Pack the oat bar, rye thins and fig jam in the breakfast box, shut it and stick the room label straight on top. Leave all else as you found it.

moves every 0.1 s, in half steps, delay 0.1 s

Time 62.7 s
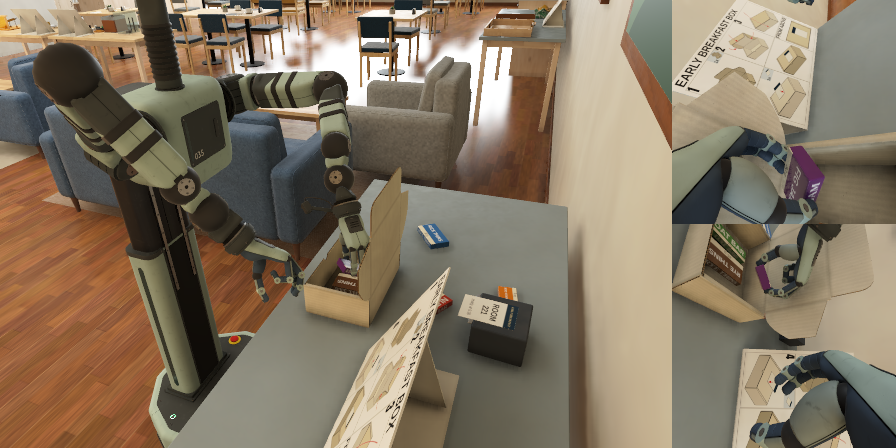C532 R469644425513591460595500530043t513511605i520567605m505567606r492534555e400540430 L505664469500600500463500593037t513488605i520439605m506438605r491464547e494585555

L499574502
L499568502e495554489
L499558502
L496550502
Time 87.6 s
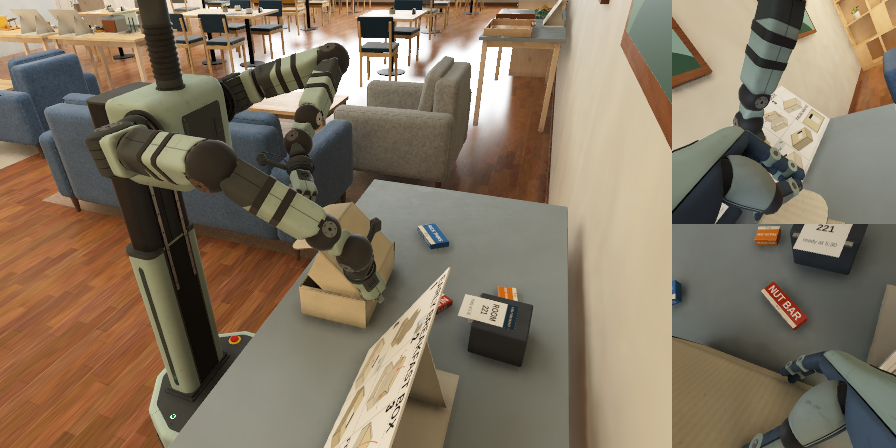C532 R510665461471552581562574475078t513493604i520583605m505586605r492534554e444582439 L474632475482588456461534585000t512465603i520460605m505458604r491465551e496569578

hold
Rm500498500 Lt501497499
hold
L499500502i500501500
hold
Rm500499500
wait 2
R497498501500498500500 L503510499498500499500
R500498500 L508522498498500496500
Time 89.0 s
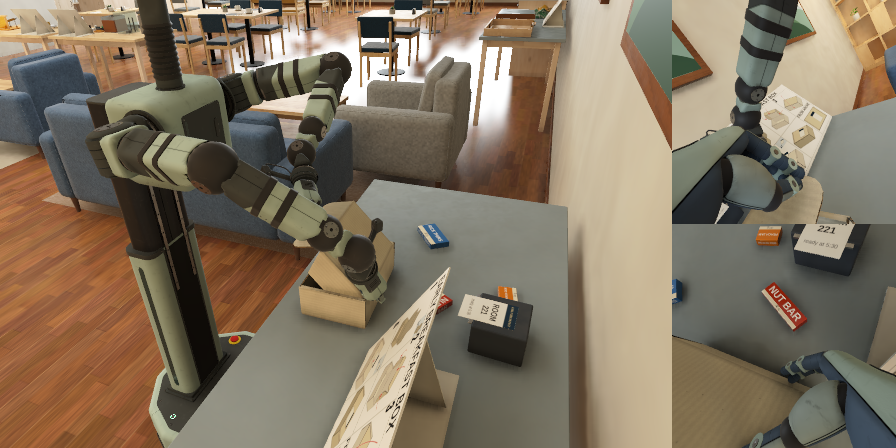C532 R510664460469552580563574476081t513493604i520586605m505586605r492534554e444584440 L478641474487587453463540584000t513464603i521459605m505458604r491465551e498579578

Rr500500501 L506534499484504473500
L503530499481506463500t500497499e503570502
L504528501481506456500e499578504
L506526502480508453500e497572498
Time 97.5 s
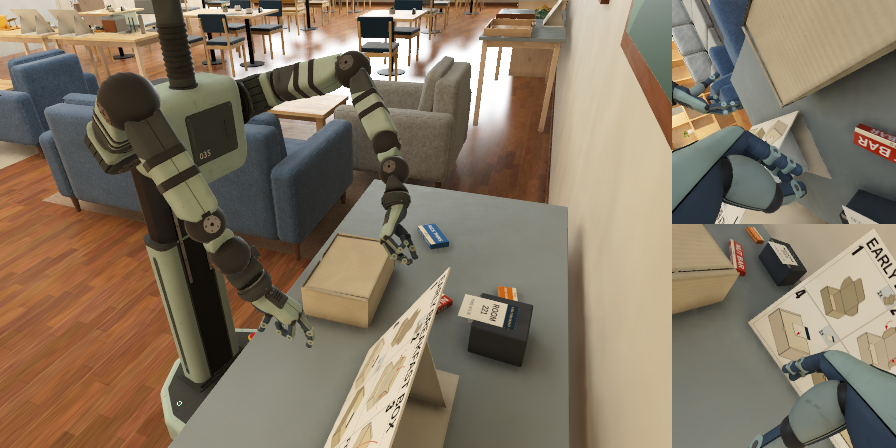C532 R466663416490599504594511469081t512489603i520588605m505590605r492534556e414552436 L535651458557563447580470552005t513470605i520453607m505452605r491466555e510570548

Li501496500 B504506474
Li501496500
Li500496500
Li500496500
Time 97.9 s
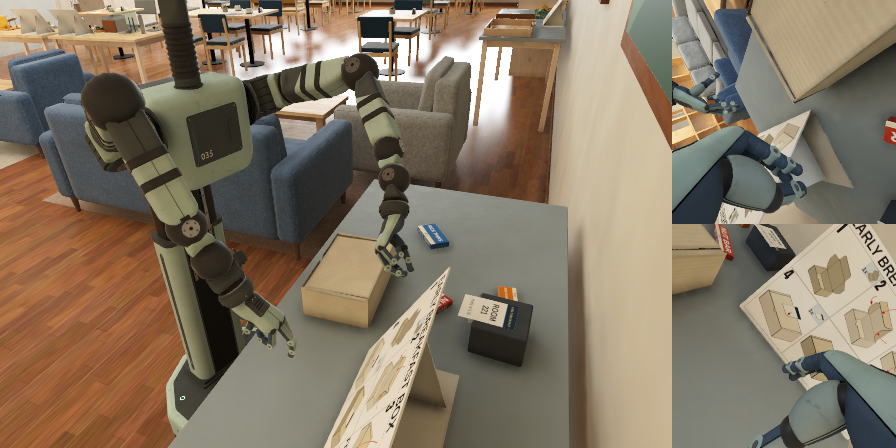C532 R462663414491599504593510465081t512489603i520588605m505590605r492534556e411552436 L533651453555563445583470548005t513470605i520453607m505452605r491466555e512570544

Li501496500
Li501496500
Li501496500
Li501496500
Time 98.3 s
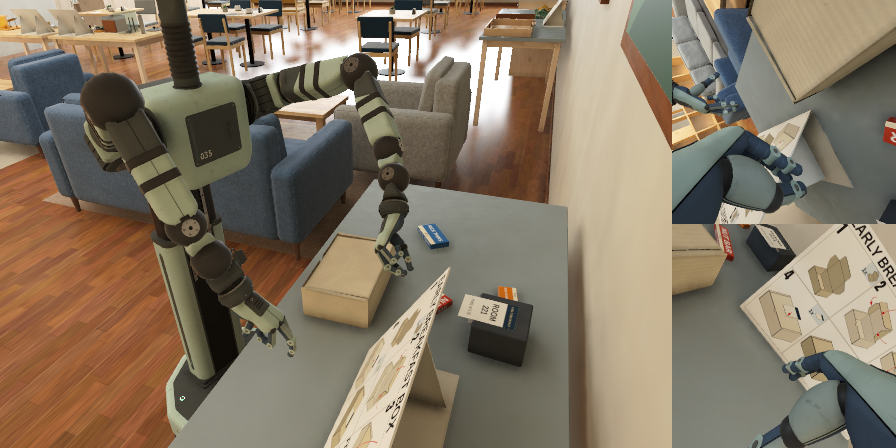C532 R462663414490599504593511465081t512489603i520588605m505590605r492534556e411552436 L533651453555563445583470548005t513470605i520453607m505452605r491466555e512570544

Li501496500
Li501496500
Li501496500
L502502504499502497500i500498499
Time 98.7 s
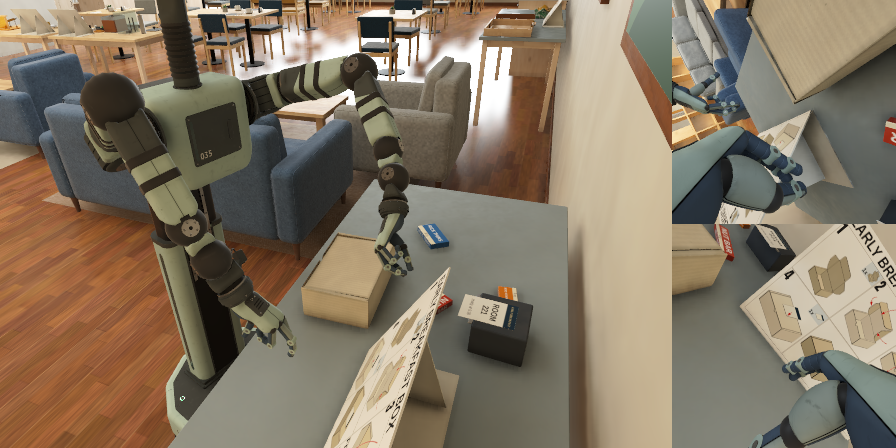C532 R462663414490599504593510465081t512489603i520588605m505590605r492534556e411552436 L533651453555563445583470548005t513470605i520453607m505452605r491466555e512570544

L511508512498508492500t500503500i500495499m500496500
L522516524498516484500t500507500i500491500m500493500
L535526535499524473500t500510500i500490499m500490500
L541532539498530463500i500491499e502514494
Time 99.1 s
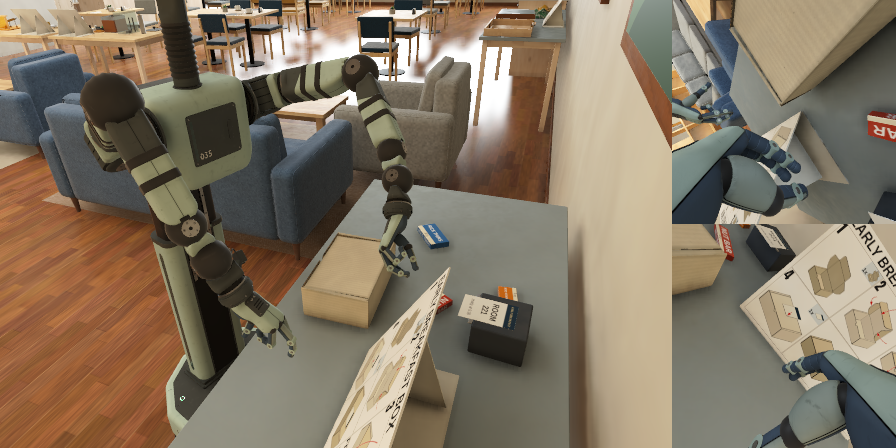C532 R462663414490599504593510465081t512489603i520588605m505590605r492534556e411552436 L537653456555557439583463541014t512474605i520448606m505447605r491466555e513571545

L540534538500534457500e490508475
L534528532502534453500e485506464
L528524526504532454500e485510464
L528522523504532454500e483516457
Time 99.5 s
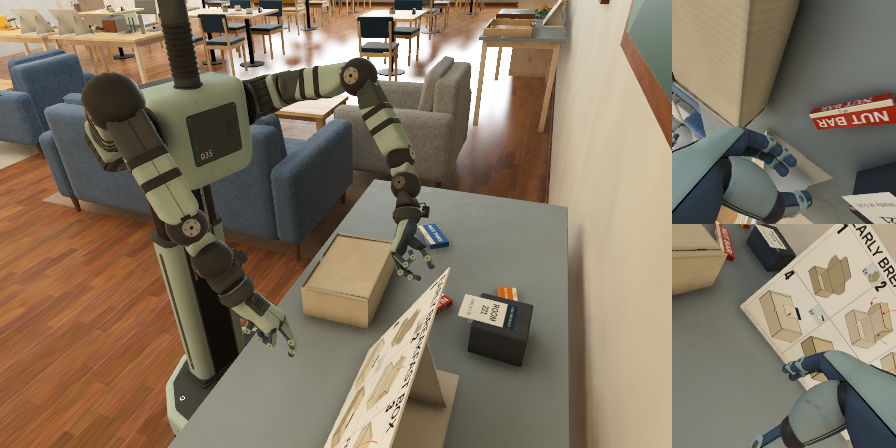C532 R462663414490599504593510465081t512489603i520588605m505590605r492534556e411552436 L546661463554538425573434518026t512480605i520441605m505441605r491466555e511572539

L526522522504530454500e471520442
L525520521505528453500e460526430
L523518520506528454500e453540426
L522514517508528455500e451552429
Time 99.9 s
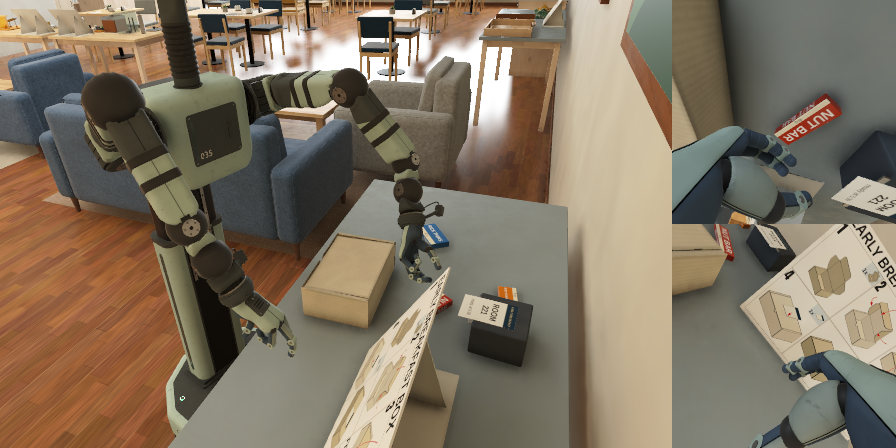C532 R462663414490599504593510465081t512489603i520588605m505590605r492534556e411552436 L551664466548525416551414504027t512480605i520441605m505441605r491466555e505575530

L521514516508528455500e450562438
L522514510510526456500e457564453
L525514495510522459500e472554470
L525512483510516466500e488540490
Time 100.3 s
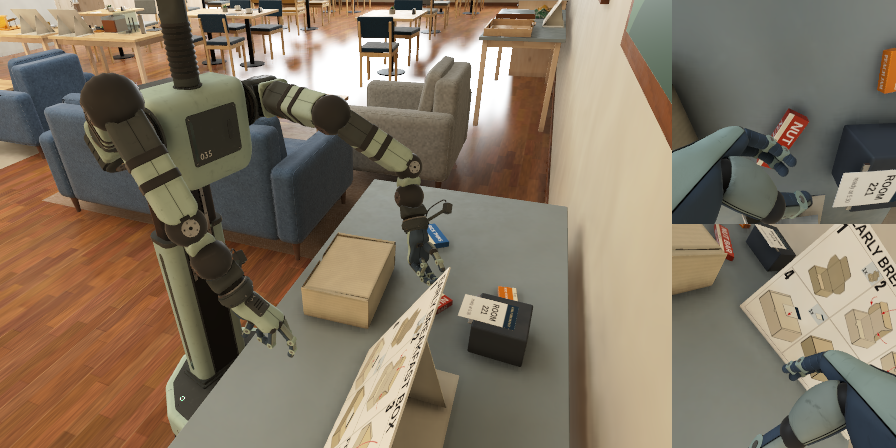C532 R462663414490599504593510465081t512489603i520588605m505590605r492534556e411552436 L555668468536517408520403489027t512480605i520441605m505441605r491466555e495587516

L522510481509508479500e495530497
L514506483505504489500
L506500492
L501502503
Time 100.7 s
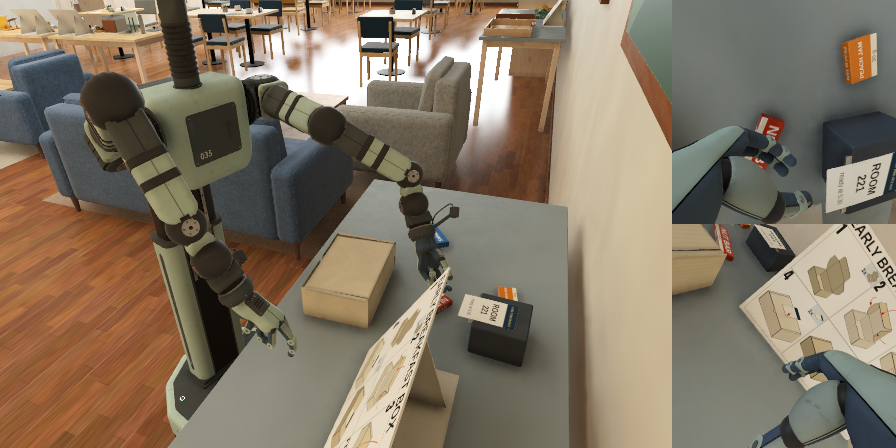C532 R462663414490599504593510465081t512489603i520588605m505590605r492534556e411552436 L559670463532517407505401484027t512480605i520441605m505441605r491466555e492593514

hold
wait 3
L499498504
hold
hold
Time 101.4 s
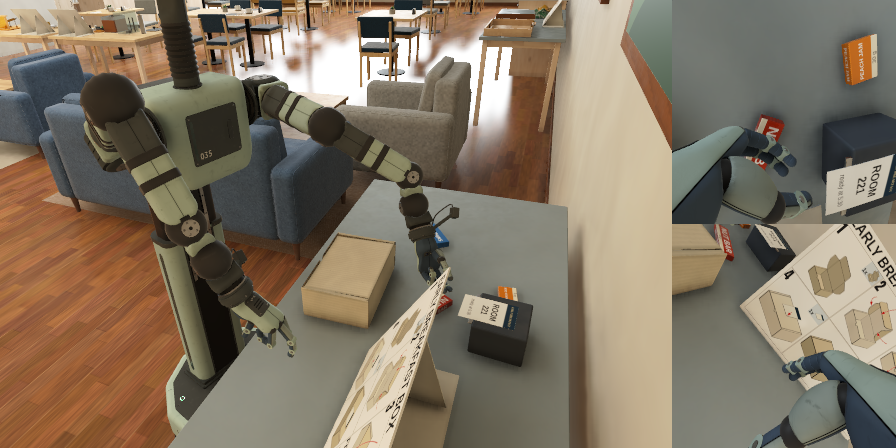C532 R462663414490599504593510465081t512489603i520588605m505590605r492534556e411552436 L559670463533517407506401484027t512480605i520441605m505441605r491466555e492593514

hold
L495496504497490512500
L494492506492478523500
L494490506488468533500
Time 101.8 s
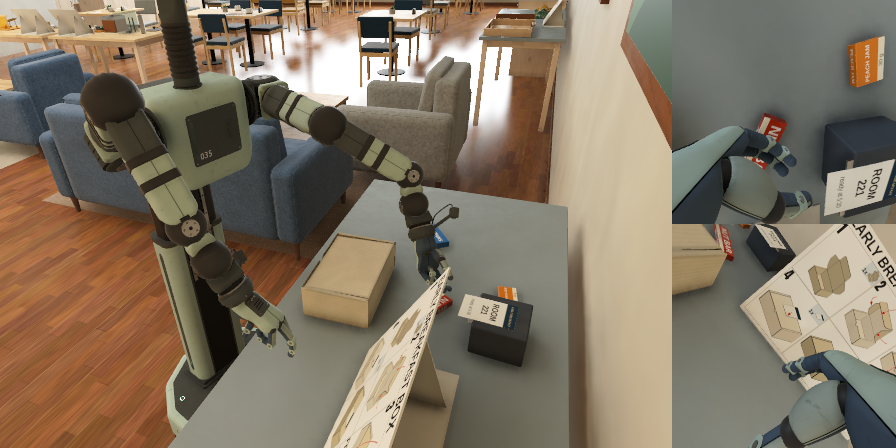C532 R462663414490599504593510465081t512489603i520588605m505590605r492534556e411552436 L559669464537517409512402486027t512480605i520441605m505441605r491466555e493592515

L491490506485462541500
L489486505481454550500
L488484507479448558500
L487482508477442564500
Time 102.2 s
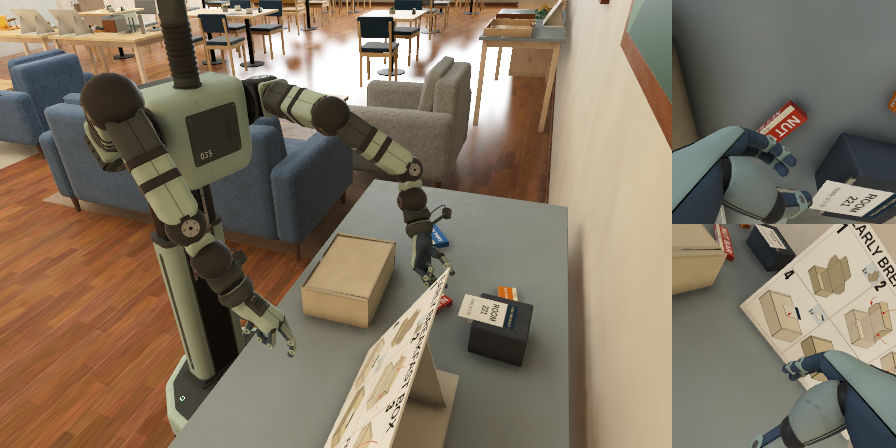C532 R462663414490599504593510465081t512489603i520588605m505590605r492534556e411552436 L558667465560524423550414512027t512480605i520441605m505441605r491466555e495585517

L489482509476440566500
L489482509475440567500
L489484509476438568500
L491486511476438568500
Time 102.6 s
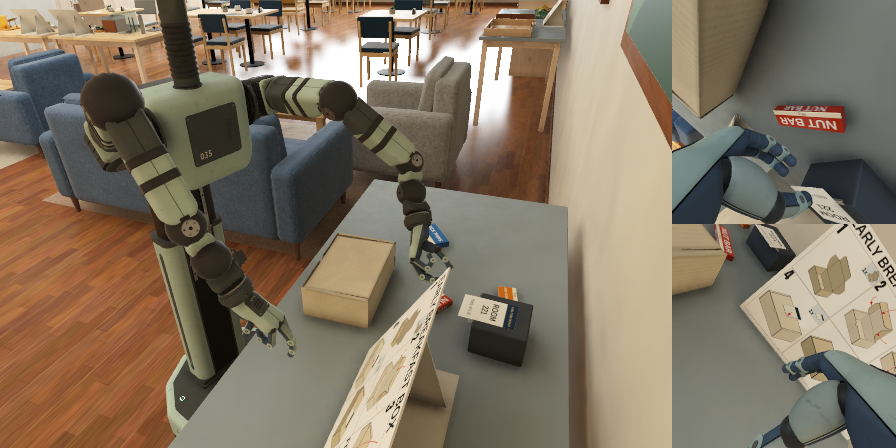C532 R462663414490599504593510465081t512489603i520588605m505590605r492534556e411552436 L557665467571543445570446548027t512480605i520441605m505441605r491466555e499580521

L491488513475438567500
L490488515475440567500
L490490515475440567500
L492492516476438566500
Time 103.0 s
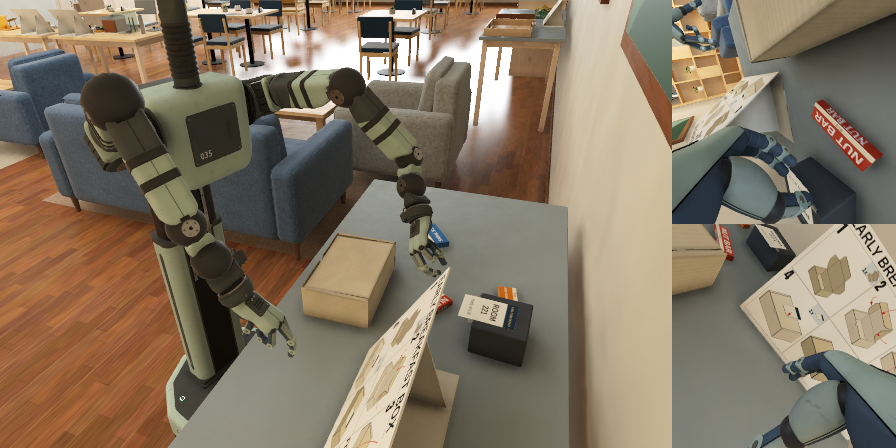C532 R462663414490599504593510465081t512489603i520588605m505590605r492534556e411552436 L554663470562570466555492583027t512480605i520441605m505441605r491466555e504574528

L493494517476438568500
L493496517476438568500
L493498517475438567500e528500552
L493500517475438567500
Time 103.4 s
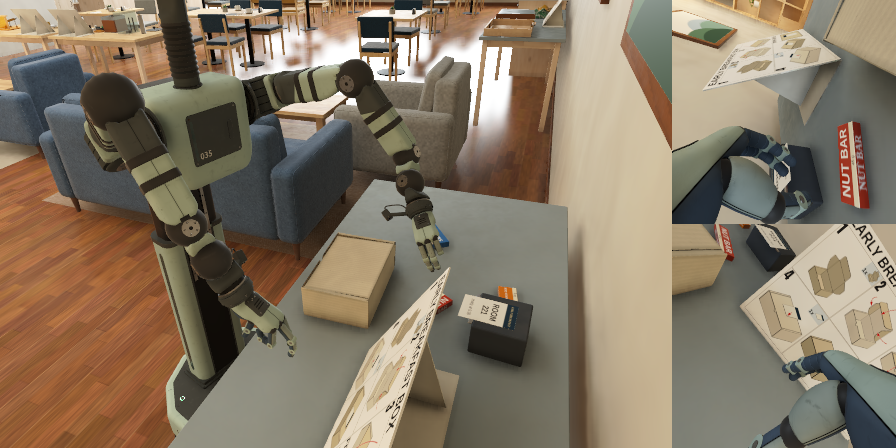C532 R462663414490599504593510465081t512489603i520588605m505590605r492534556e411552436 L552663474534590474506525597027t512480605i520441605m505441605r491466555e509572537

L496502517475438567500
L497502515475438567500
L496506514476440566500
L498508511476438566500
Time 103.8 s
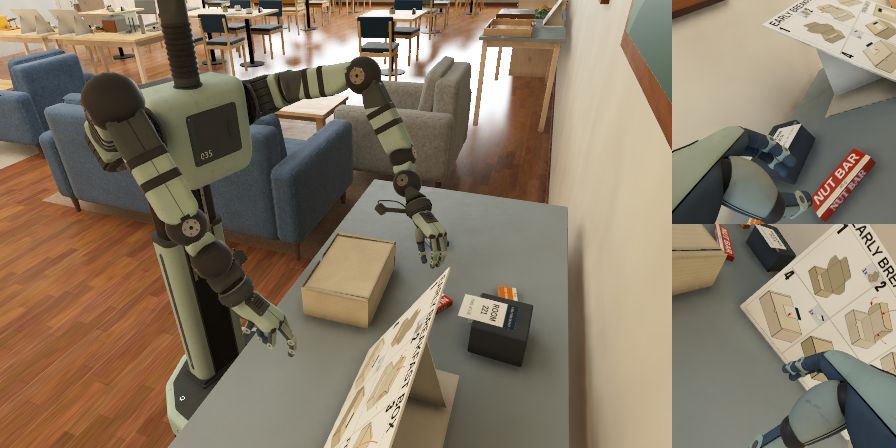C532 R462663414490599504593510465081t512489603i520588605m505590605r492534556e411552436 L551664477500593464448531580027t512480605i520441605m505441605r491466555e514573548

L499508509476438568500
L503508507476438568500
L502510504475438567500
L503510499475438567500
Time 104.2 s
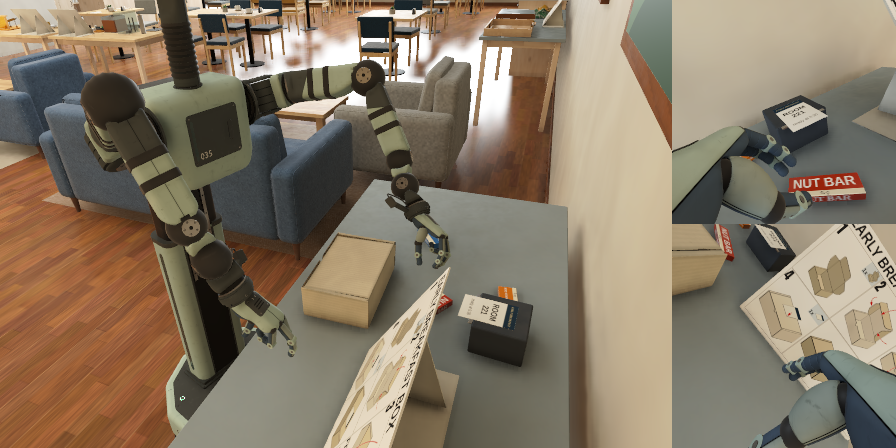C532 R462663414490599504593510465081t512489603i520588605m505590605r492534556e411552436 L550666477477579443409504542027t512480605i520441605m505441605r491466555e518576556

L505510496475438567500
L508510491476438566500
L508510488478438567500
L508508484476438568500
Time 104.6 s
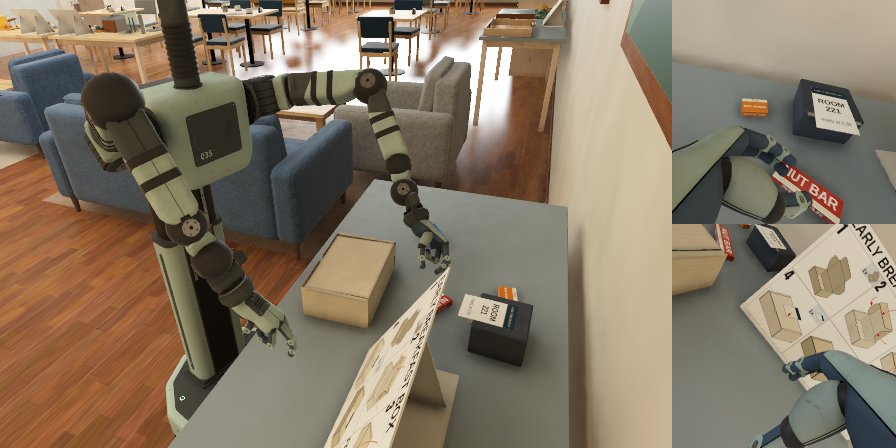C532 R462663414490599504593510465081t512489603i520588605m505590605r492534556e411552436 L552668475476552418408460502027t512480605i520441605m505441605r491466555e520583560

L510508481475438567500
L511508476476438566500
L510506473476438566500
L510506473478442562500
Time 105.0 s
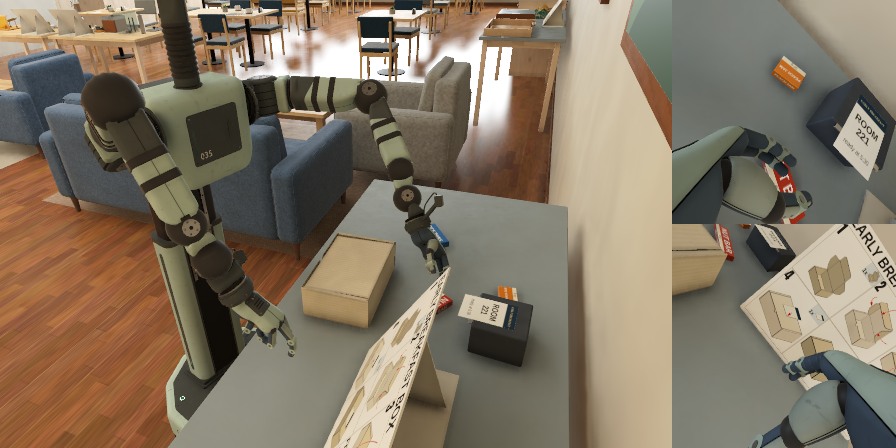C532 R462663414490599504593510465081t512489603i520588605m505590605r492534556e411552436 L555669470497528404445419478027t512480605i520441605m505441605r491466555e520590560

L509504475481450554500
L508502477484456547500
L506502480486464539500
L505500484487472530500
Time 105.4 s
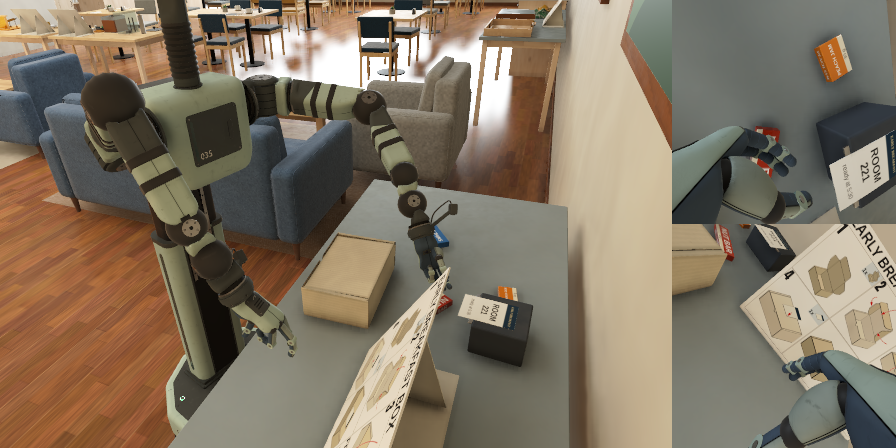C532 R462663414490599504593510465081t512489603i520588605m505590605r492534556e411552436 L559670464525518405493402480027t512480605i520441605m505441605r491466555e519597556

L505500489490478522500
L501500496497488512500
hold
L499496502
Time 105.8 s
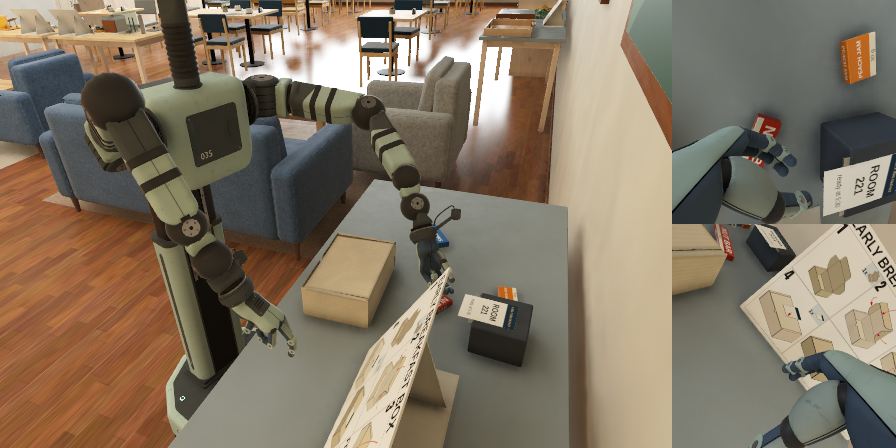C532 R462663414490599504593510465081t512489603i520588605m505590605r492534556e411552436 L560670462533518407506402483027t512480605i520441605m505441605r491466555e518599555

hold
hold
hold
L497496501
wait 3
L501500491498498499500
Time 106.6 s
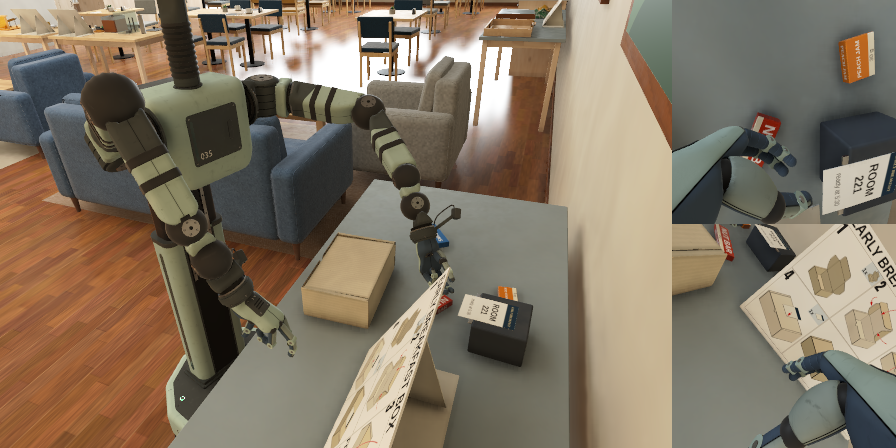C532 R462663414490599504593510465081t512489603i520588605m505590605r492534556e411552436 L560670462533518407506402483027t512480605i520441605m505441605r491466555e518598555

L507504478498494499500t500496500i500502500m500502500
L511508464500492500500t500494500i500505500m500505500
L514510457502492501500i500505500m500505500
L515508455500494500500t500497499i500502499m500501499
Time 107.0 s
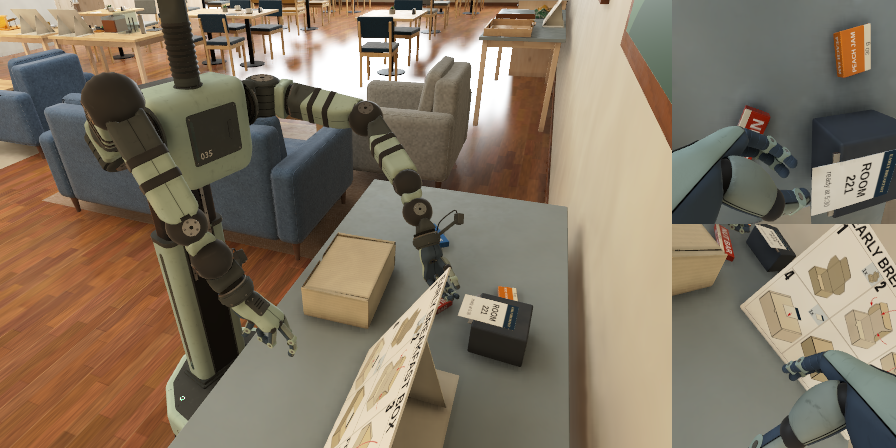C532 R462663414490599504593510465081t512489603i520588605m505590605r492534556e411552436 L563671455537518409507402484018t513476605i520445605m505445605r491466555e515602545

L513506463t501491498i500504499m500504499r500500499
L509502475t500498500i500501500m500501500r500500501
L504500486t500494498i500503499m500503499r500500499
Lt499504501i500500501m500500501r500500501
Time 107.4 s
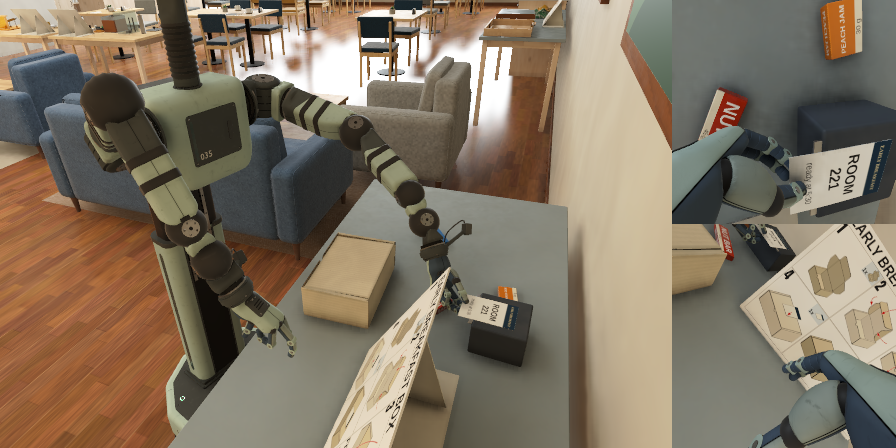C532 R462663414490599504593510465081t512489603i520588605m505590605r492534556e411552436 L566673448538517409507402484011t513471604i520447605m505447605r491466555e510606537

hold
Li500499501
L498498503t500499500i500502500m500502500
Lt500495500i500505500m500505500
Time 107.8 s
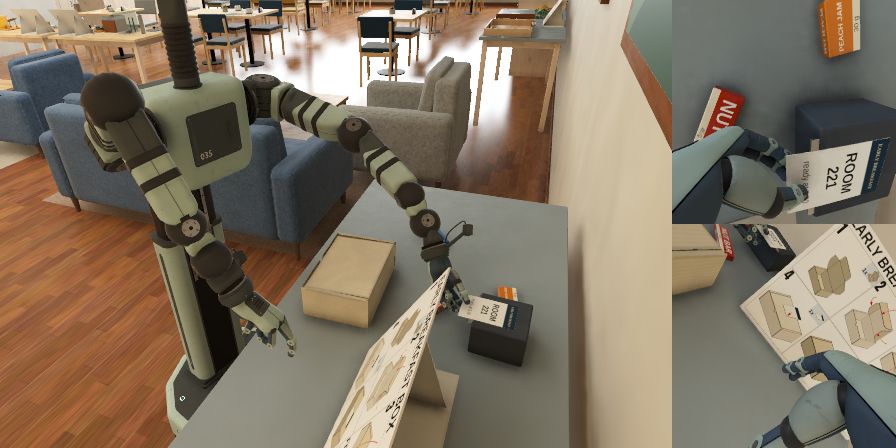C532 R462663414490599504593510465081t512489603i520588605m505590605r492534556e411552436 L566673448538517409507402484014t512474605i520447606m505447606r491466556e509607535

Lt500494500i500506500m500506500
Lt500495500i500506500m500506500
Lt500498500i500507500m500506500
Lt500498499i500503499m500501499
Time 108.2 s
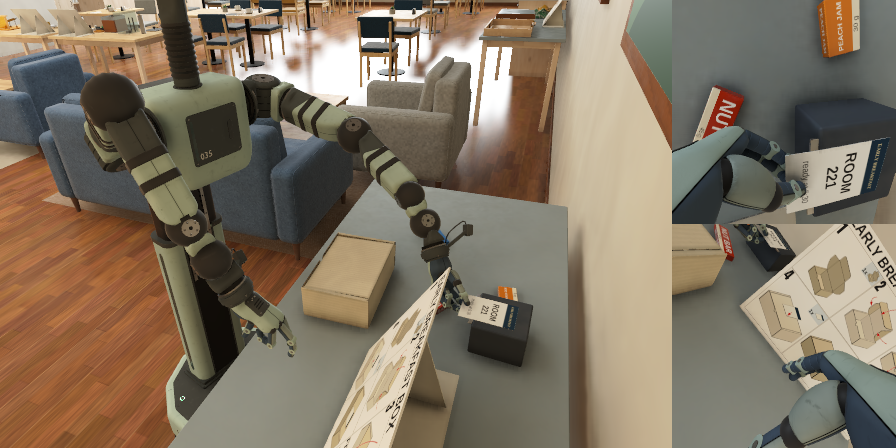C532 R462663414490599504593510465081t512489603i520588605m505590605r492534556e411552436 L566672448538517409507401484002t512469605i520455606m505455606r491466556e509607535

Lt501493497i499502498m500502498r500500499
Lt501487495i499503497m500503497r500500497
Lt502482493i498505497m500506496
Lt502484494
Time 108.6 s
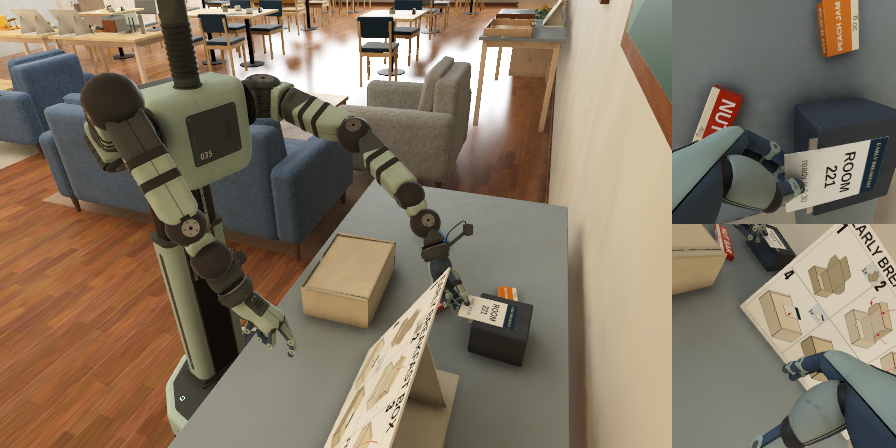C532 R462663414490599504593510465081t512489603i520588605m505590605r492534556e411552436 L566672448538517409507401484000t513466604i519457604m505457604r491466553e509607535

Lr500500498
R501498503t500503501i500498500m500498500 Lm499505498r500500498
R507496512501494496500t500507501i500495501m500495500 L496496507r500500498
R515492522501488491500t500510501i500492500m500491500 L496488507r500500498
R526486536502478482500t500511500i500492499m500490500 L493472507i499506498r500500498
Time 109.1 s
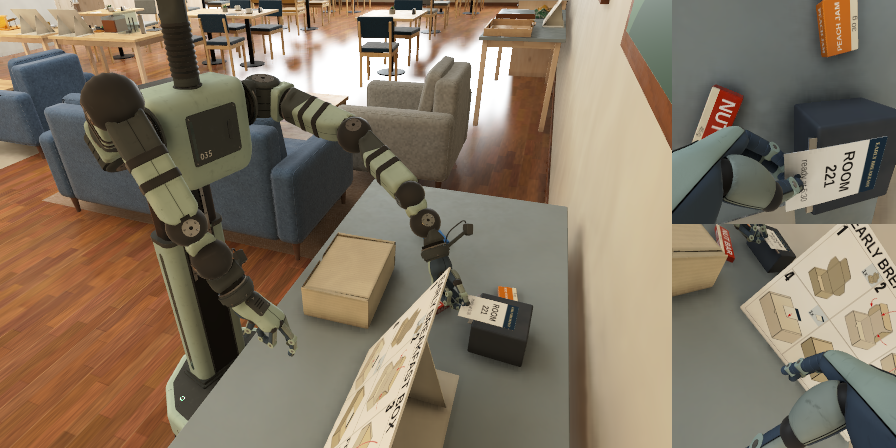C532 R463663415492600504594509466081t513493604i519584606m505588605r492534556e411552436 L566672448538517409507401484000t513466604i518457604m505457604r492466551e509606535

R540480553502468475500t500510500i500494499m500489500 L487454508
R548476565503462471500t500511500i501494499m500489500 L477440513501498503500t501487495i499508497r500499498
R555472572504458469500t500511500i501492500m500489500 L471430519502498504500
R563472575504456469500t500511500i500490500m500489500 L455436525506498509500
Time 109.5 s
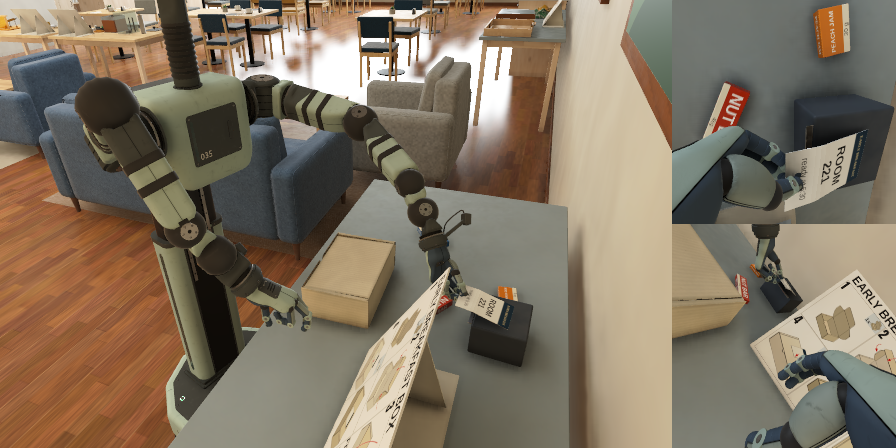C532 R473659427510599507599491492053t513508605i520574605m505573605r492534556e409555433 L563662449539518410508402484000t513465604i519456605m505457604r491466548e515595543

R566472575504456469500t500511500i500489500m500489500 L437446533507496514500
R564472573502458468500t500510500i500489500m500489500 L421458544508496517500m500506497r500499499
R560474573501458469500t500510500i500489500m500489500 L408468552508496517500
R554476567502460472500t500510500i500489500m500489500 L403476556507496514500
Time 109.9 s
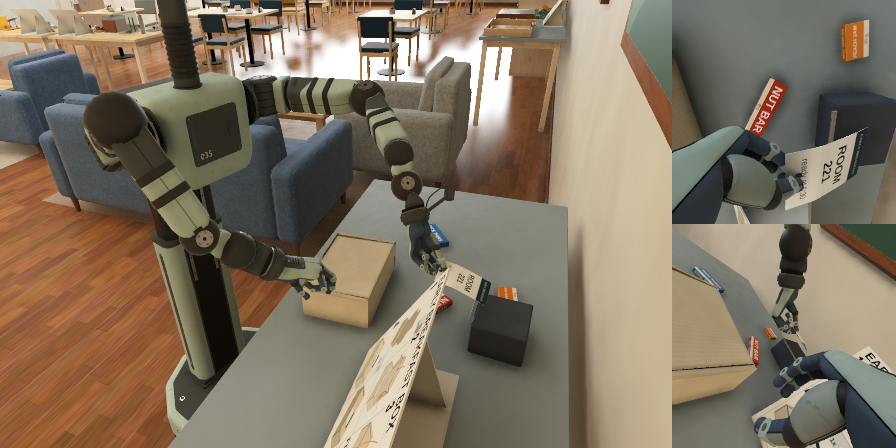C532 R487654441527595514594471519030t513519605i520562605m505561605r492534556e412559432 L551653456539526412517404479000t513465604i519457605m505457604r491465548e518587552

R548480558502464475500t500509500i500490500m500495500 L402482558506496513500
R536484543502472479500t500503500i500494500m500495500 L397486559505498511500
R522490529502482487500i500499500m500499500 L395488558503498509500
R508496513500492493500t501507498i499496499m500495499r500500499 L396490556501496506500
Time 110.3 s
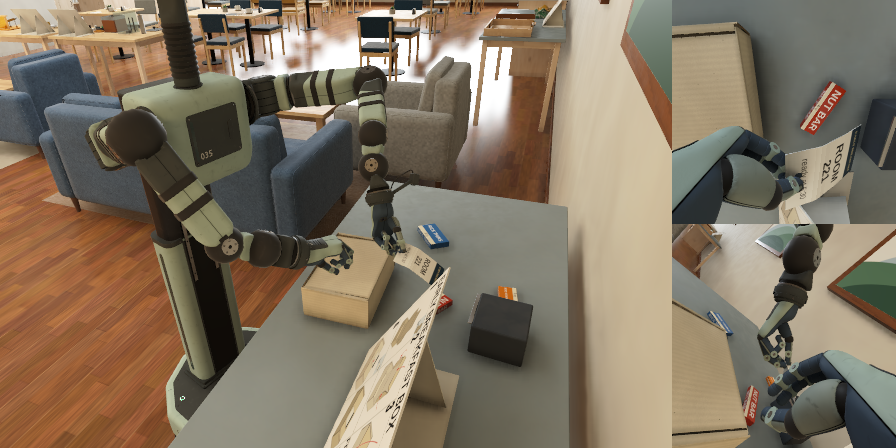C532 R499649454539589524577454544009t513529605i520550606m505551605r492534556e419567433 L527649470539534414527407475000t513465604i519457605m505457604r491464547e520580565

Rt500502500i500498500m500498500r500499500 L397492554499496504500
R497498501500500500500t500504499i500497499m500498499r500500499 L400496549e501502506
Rt499498500i500501500m500501500r500500501 L409502543498498503500
Rt500499500i500501500 L433506532
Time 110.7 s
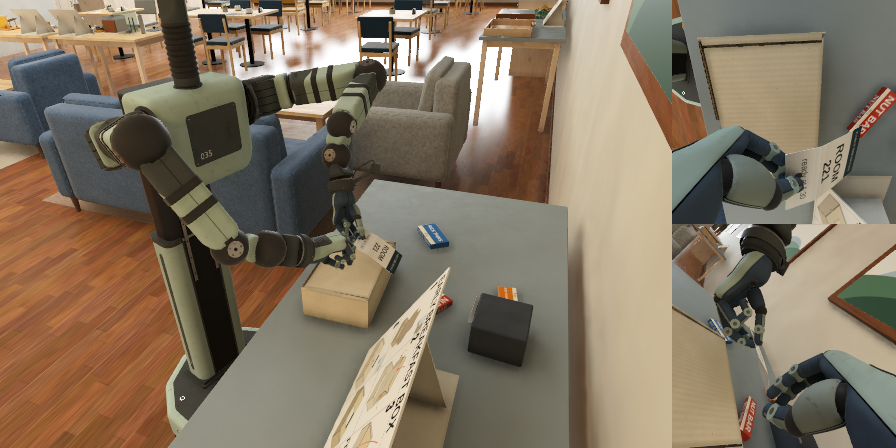C532 R499649455540588525576453545003t513532604i520547605m505548605r492533555e419568433 L508647480540534415529407477000t513465604i519457605m505457604r491464547e520579567

Rm500500501 L455506521499498502500
L477504509
hold
hold
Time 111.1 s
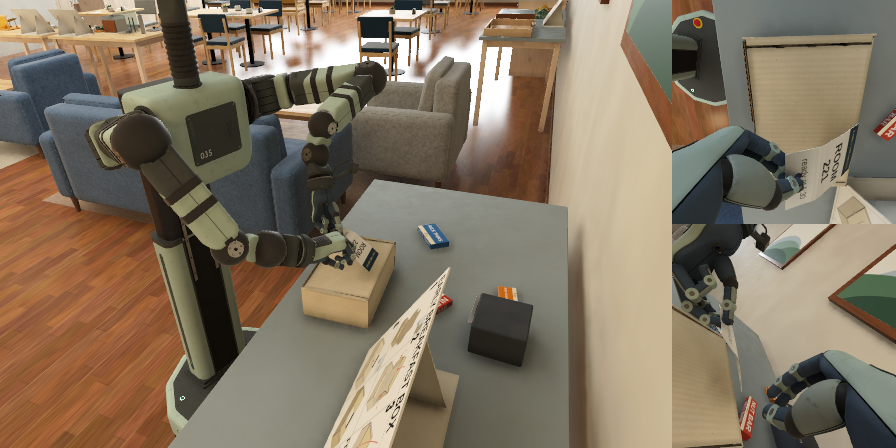C532 R499649455540588525576453545005t513531604i520548605m505548606r492534556e419568433 L498649485540534415531407478000t513465604i519457605m505457604r491464547e520579565

hold
L496500502498498499500
L492504502498496496500
R499500504 L489512502498496496500
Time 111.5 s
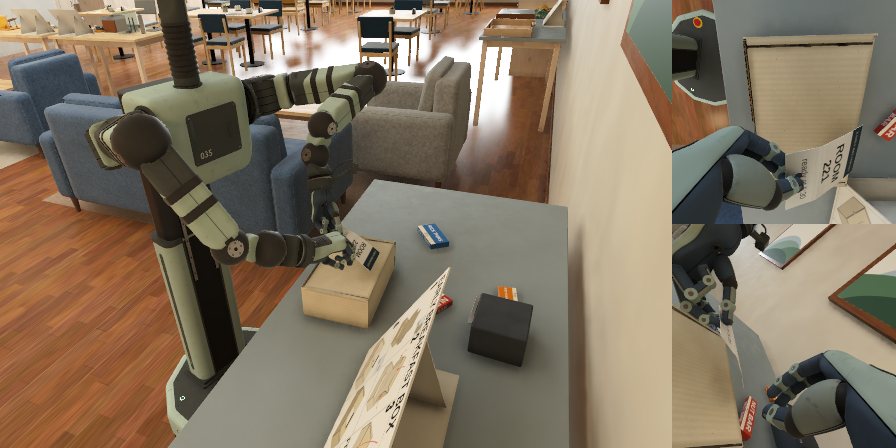C532 R499649455540588525576453545005t513531604i520548605m505548606r492534556e419568433 L498649485541533415531407479000t513465604i519457605m505457604r491464547e520579564

R503504509 L486518503496496495500
R513510520 L485524505498496496500
R522514529 L488532504500496500500
R526518536 L489536505501498506500
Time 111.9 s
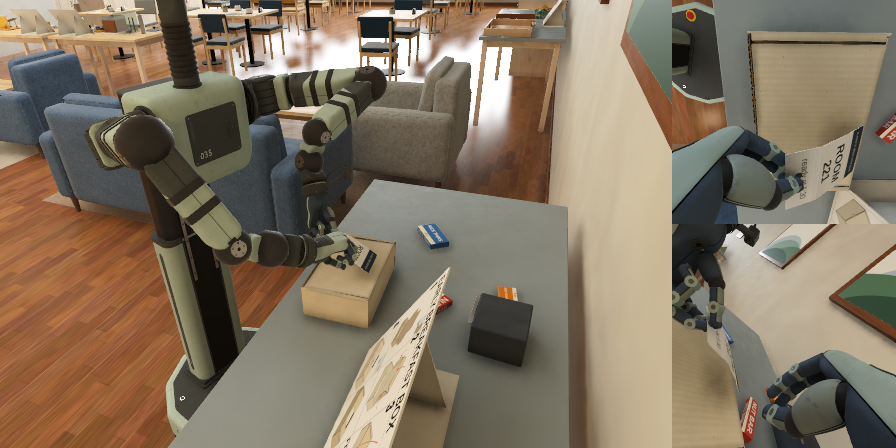C532 R501650457540588525576453545005t513531604i520548605m505548606r492534556e421569433 L495653485544530416529406481000t513465604i519457605m505457604r491464547e520582560

R529522543500498500500 L489536505502500511500
R529524543 L489532505503500509500
R528526545 L488530507503500507500
R524526544 L489522505
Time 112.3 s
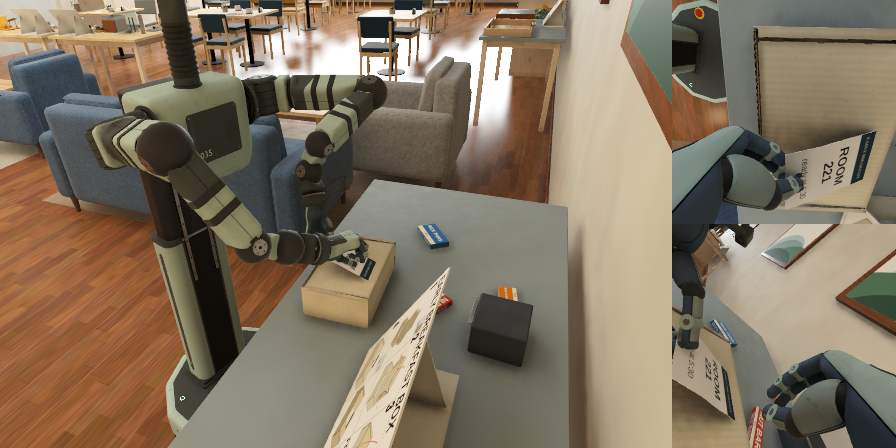C532 R508656467540588525575453546005t513531604i520548605m505548606r492534556e429575438 L493662486543535417535408480000t513465604i519457605m505457604r491464547e520589560

R518528545 L492514502
R511532545 L494506501
R507532540
R504530527
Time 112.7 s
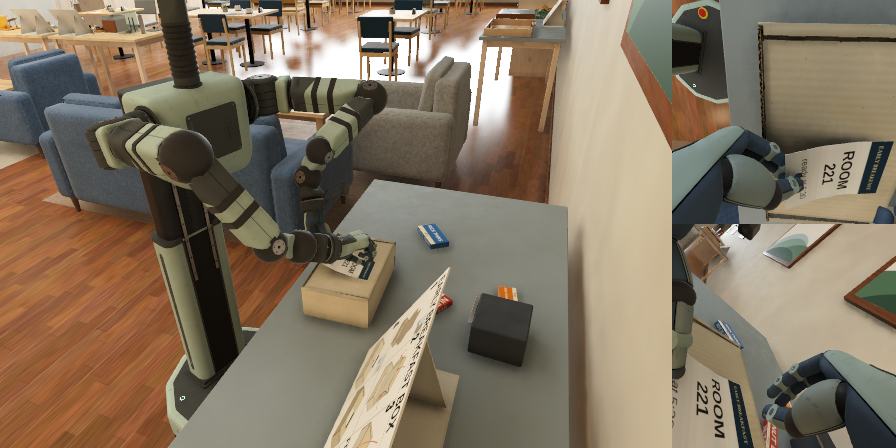C532 R512662475540588525575453546005t513531604i520548605m505548606r492534556e433579442 L492664487543535417535409480000t513465604i519457605m505457604r491464547e520590560

R499526516
R496518507
R496512502
hold
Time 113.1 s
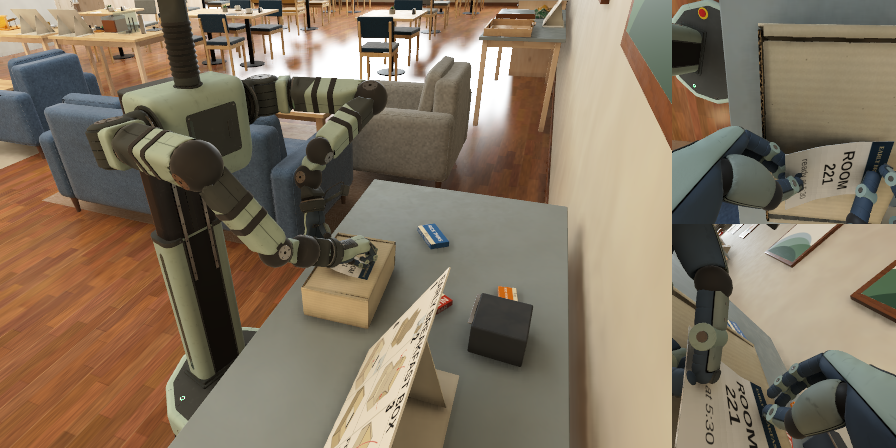C532 R513668479540588525575453546005t513531604i520548605m505548606r492534556e436585443 L492665487543535417536409480000t513465604i519457605m505457604r491464547e520590560

hold
hold
Rt500498501
Rt500497501
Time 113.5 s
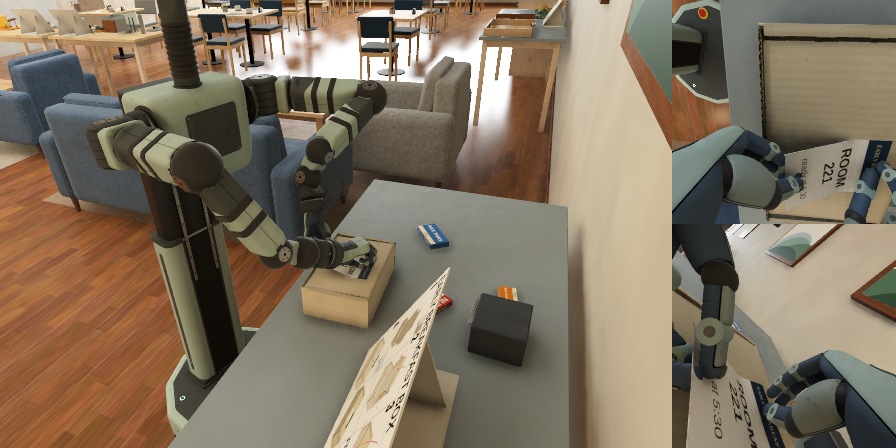C532 R513668479540588525575453546003t513532604i520548605m505548606r492534556e436585444 L492664487543535417535409480000t513465604i519457605m505457604r491464547e520590560

hold
L498500499
Rt499496501
hold
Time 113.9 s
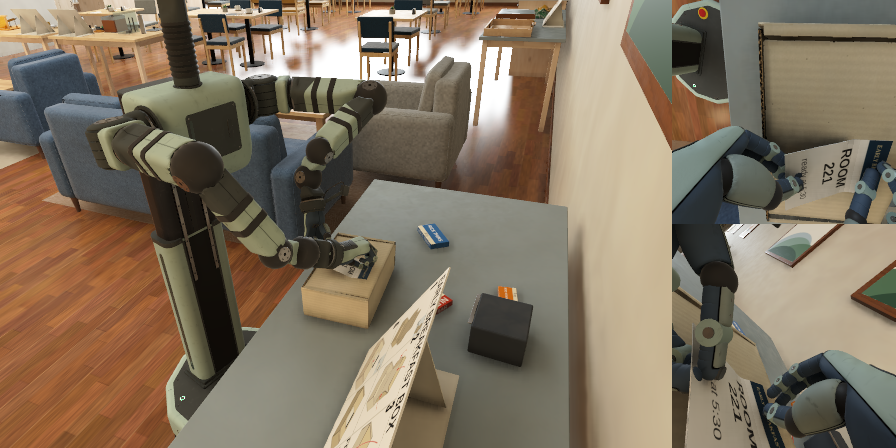C532 R513668479540588525575453546003t513532604i520548605m505548606r492534556e436585444 L492665487543535417536409479000t513465604i519457605m505457604r491464547e520591560

Lt500487495
Rt500495502
R498504499
hold
R497508501
R497510501t499494501
hold
